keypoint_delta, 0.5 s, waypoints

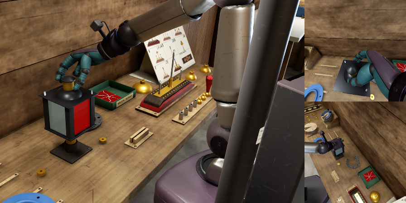R -220 411 878, -41 78 -46, -75 0 66, 65, tips 15 7 125, 24 87 126, 7 86 125, -10 40 65, -21 39 59. Camera 665, 4 46 89, 100 -8 0

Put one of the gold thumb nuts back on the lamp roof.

R521460523504499498498499504t500499500i500501500m500501500r500500500l500500500
